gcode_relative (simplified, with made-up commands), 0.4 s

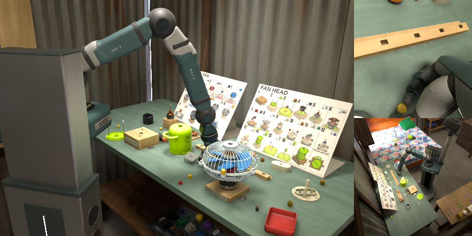R 289 -428 4, 13 44 -89, -3 -89 -45, 19, tips 19 6 125, 20 39 115, 5 40 64. Base. Camera -836 -598 615, 91 24 -33, 26 -97 0

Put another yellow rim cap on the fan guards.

G91 G1 X0.0 Y0.0 Z0.0 A0.0 B0.0 C0.0 S9.7
M100 (thumb) -1.7 10.0 0.0
